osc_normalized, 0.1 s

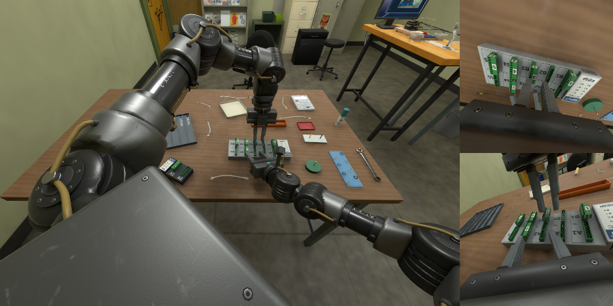R 502 281 42, 44 84 -32, 86 -50 -11, 49. L 569 314 70, -20 -17 -97, 65 -76 0, 20. Camera 105 51 549, 49 45 -74, 68 -74 0

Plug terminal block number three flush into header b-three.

[0.000, 0.000, 0.000, 0.000, 0.000, 0.000, 0.10, -0.003, 0.001, -0.034, -0.006, 0.005, 0.001, 0.64]
